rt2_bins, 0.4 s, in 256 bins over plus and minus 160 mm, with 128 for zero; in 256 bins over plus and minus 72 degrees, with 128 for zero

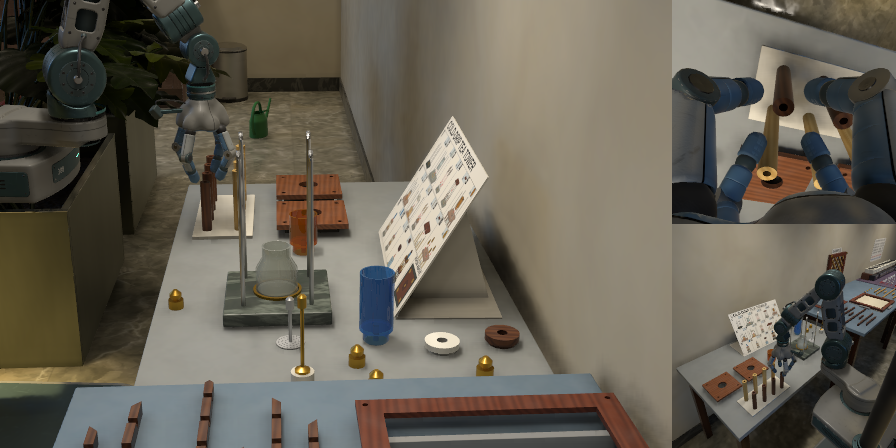R 455 76 864, 0 0 -100, 42 91 0, 55, tips 0 -37 158, 37 0 158, 0 37 157, -37 0 157. Base. Camera 797 -1820 1459, -3 94 -35, 100 3 0

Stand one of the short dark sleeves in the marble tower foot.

0 128 127 83 128 128 128 221 128 145 127 113 128 128 128 114 128 142 128 128 128 128 128
